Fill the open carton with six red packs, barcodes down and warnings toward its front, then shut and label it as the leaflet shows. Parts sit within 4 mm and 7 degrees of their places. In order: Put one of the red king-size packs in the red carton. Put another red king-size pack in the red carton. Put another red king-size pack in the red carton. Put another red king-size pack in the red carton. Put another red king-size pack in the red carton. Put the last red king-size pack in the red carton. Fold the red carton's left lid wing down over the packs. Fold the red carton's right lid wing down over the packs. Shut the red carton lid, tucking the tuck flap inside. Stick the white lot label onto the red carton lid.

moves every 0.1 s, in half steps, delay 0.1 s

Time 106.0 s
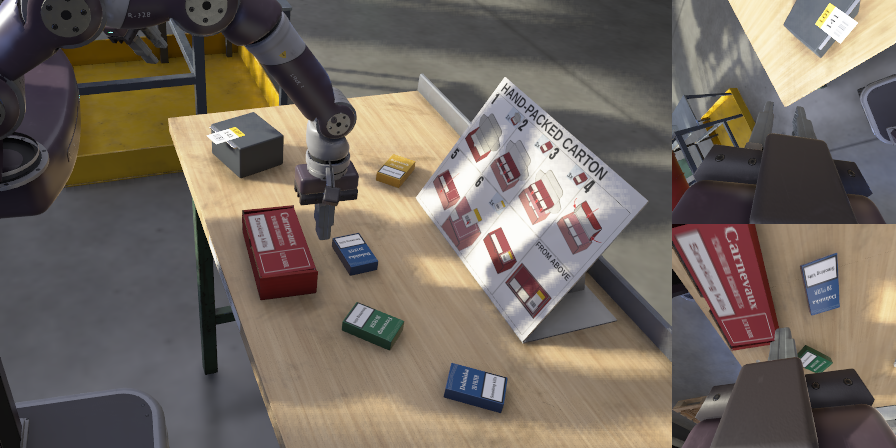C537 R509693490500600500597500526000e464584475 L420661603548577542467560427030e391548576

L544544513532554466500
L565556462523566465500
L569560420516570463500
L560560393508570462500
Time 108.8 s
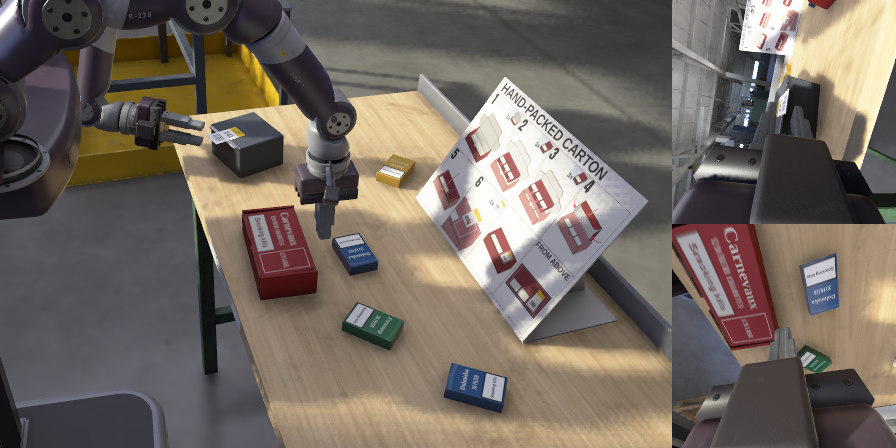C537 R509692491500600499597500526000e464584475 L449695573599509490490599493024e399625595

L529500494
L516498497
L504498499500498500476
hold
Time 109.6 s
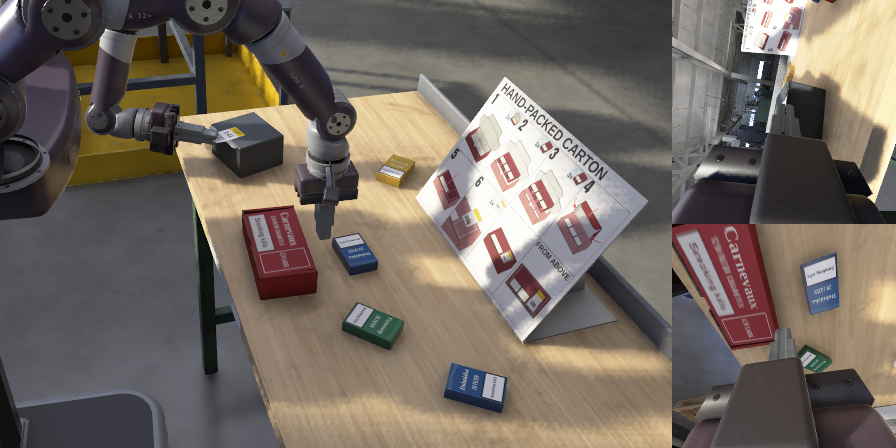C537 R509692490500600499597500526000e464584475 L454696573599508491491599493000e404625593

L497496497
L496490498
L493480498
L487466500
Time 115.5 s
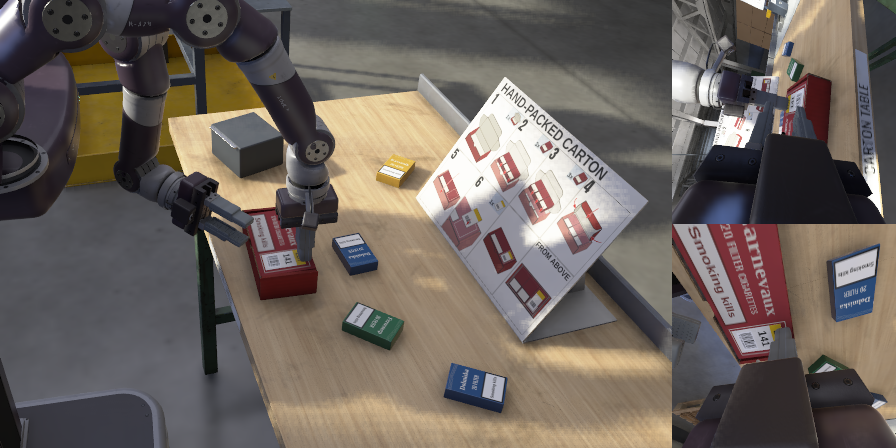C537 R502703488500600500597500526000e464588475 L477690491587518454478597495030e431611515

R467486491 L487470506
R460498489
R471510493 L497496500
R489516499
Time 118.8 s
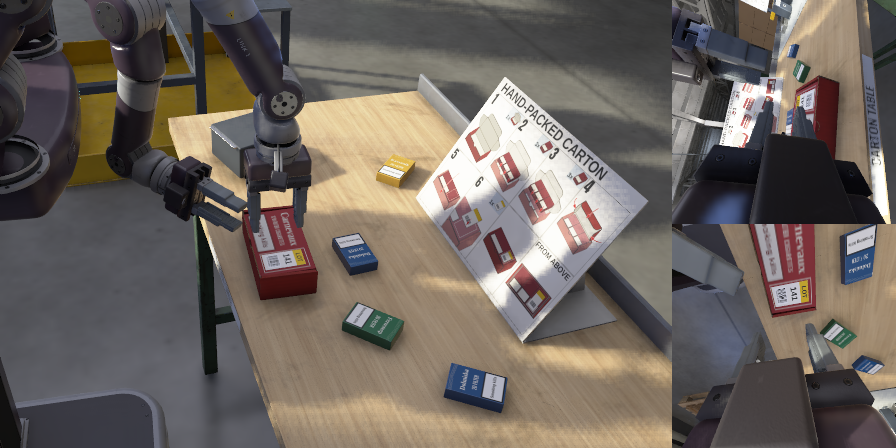C537 R490678477500600499597500526060e451564467 L475685492587517454478597495030e430608515

hold
hold
hold
hold
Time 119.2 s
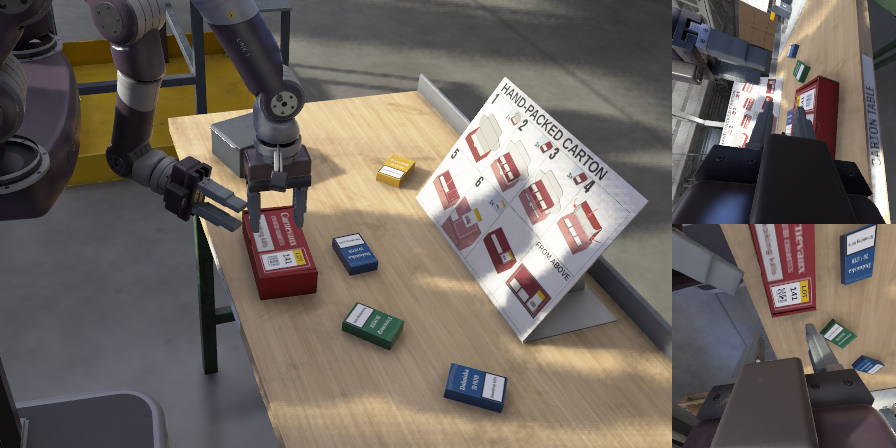C537 R490678477500600499597500526060e451564467 L475685492587517454478597495030e430608515

hold
hold
hold
hold
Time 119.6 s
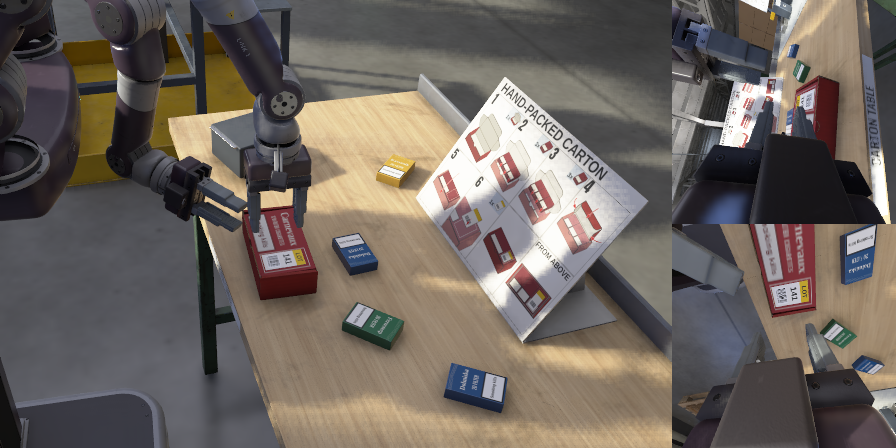C537 R490678477500600499597500526060e451564467 L475685492587517454478597495030e430608515

done
